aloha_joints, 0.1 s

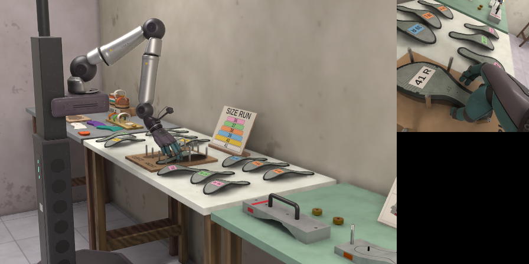R joints 30 62 -15 124 12 -41 51, 336 -314 31, 32 0 -95, 1 -100 0, 59, tips 15 10 124, 24 83 126, 6 83 126, -10 41 62, -21 40 56. Torso joints 781. Base. Camera -700 -2239 601, 50 84 -21, 86 -51 0
[0.527, 1.078, -0.265, 2.165, 0.205, -0.715, 0.889, 0.61, 0.015, 0.010, 0.124, 0.024, 0.083, 0.126, 0.006, 0.083, 0.126, -0.010, 0.041, 0.062, -0.021, 0.040, 0.056, 0.781, 0.000, 0.000, 0.000]

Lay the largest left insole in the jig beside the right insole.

[0.528, 1.062, -0.269, 2.173, 0.200, -0.707, 0.886, 0.61, 0.016, 0.009, 0.125, 0.024, 0.083, 0.125, 0.006, 0.084, 0.126, -0.010, 0.041, 0.064, -0.021, 0.039, 0.058, 0.781, 0.000, 0.000, 0.000]
